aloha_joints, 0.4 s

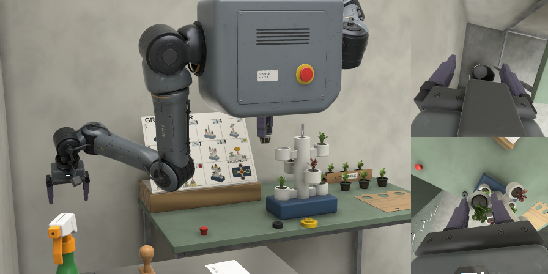R joints 113 36 -126 105 -64 12 -65, 482 -222 298, 0 0 -100, 65 -76 0, 46. L joints 15 -10 38 104 57 -88 -96, 448 460 151, 43 0 -90, 0 -100 0, 94. Torso joints 558. Base. Camera -1193 561 624, 93 -31 -18, -32 -95 -2
[0.260, -0.182, 0.663, 1.815, 0.986, -1.540, -1.669, 1.00, 1.972, 0.632, -2.198, 1.838, -1.124, 0.213, -1.133, 0.49, 0.558, 0.000, 0.000, 0.000]

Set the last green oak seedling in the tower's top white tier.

[0.260, -0.181, 0.664, 1.814, 0.986, -1.540, -1.669, 1.00, 1.973, 0.631, -2.197, 1.838, -1.124, 0.213, -1.132, 0.49, 0.558, -0.015, 0.009, 0.000]
